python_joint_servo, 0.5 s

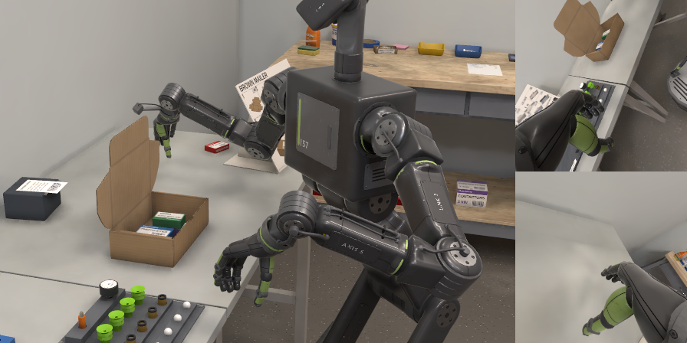R joints -19 42 59 94 9 -95 48, 161 -737 912, -6 0 -100, -15 -99 1, 96, tips 15 -10 124, 21 103 125, 4 103 125, -13 104 122, -28 103 103. L joints 29 58 -19 114 89 -79 -48, 422 249 978, 18 2 -98, -19 98 -2, 52, tips 15 -13 124, 21 -81 125, 4 -80 125, -12 -81 121, -28 -83 109. Torso joints 451. Base. Camera 1034 1321 1704, -47 -80 -36, -86 50 1
right.servo_j([-0.339, 0.738, 1.038, 1.647, 0.164, -1.658, 0.842])
right.gripper.move(0.096)
right.move_thumb(0.015, -0.010, 0.124)
right.move_index(0.021, 0.103, 0.125)
right.move_middle(0.004, 0.103, 0.125)
right.move_ring(-0.013, 0.104, 0.122)
right.move_little(-0.028, 0.103, 0.103)
left.servo_j([0.506, 1.011, -0.337, 1.983, 1.553, -1.375, -0.830])
left.gripper.move(0.052)
left.move_thumb(0.015, -0.013, 0.124)
left.move_index(0.021, -0.081, 0.125)
left.move_middle(0.004, -0.080, 0.125)
left.move_ring(-0.012, -0.081, 0.121)
left.move_little(-0.028, -0.083, 0.109)
torso.move(0.451)
base.move(0.000, 0.000, 0.000)

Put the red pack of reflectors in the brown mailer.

right.servo_j([-0.273, 0.795, 0.997, 1.515, 0.090, -1.683, 0.942])
right.move_thumb(0.014, -0.010, 0.124)
right.move_ring(-0.013, 0.104, 0.121)
left.move_little(-0.028, -0.082, 0.109)
